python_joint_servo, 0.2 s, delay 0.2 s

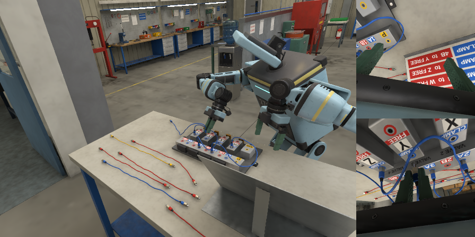R joints 114 20 -88 115 -126 82 -104, 500 13 104, 55 20 -81, -35 93 -1, 11. L joints 137 77 -84 132 -77 101 -124, 372 336 208, 19 0 -98, 0 100 0, 110. Torso joints 420. Base. Camera 841 937 686, -18 -87 -45, -96 24 -10
right.servo_j([1.984, 0.351, -1.541, 2.009, -2.192, 1.438, -1.817])
right.gripper.move(0.011)
left.servo_j([2.392, 1.342, -1.468, 2.304, -1.351, 1.754, -2.158])
left.gripper.move(0.110)
torso.move(0.420)
base.move(0.000, 0.000, 0.000)

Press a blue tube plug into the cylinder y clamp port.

right.servo_j([1.968, 0.357, -1.556, 2.020, -2.228, 1.428, -1.803])
right.gripper.move(0.000)
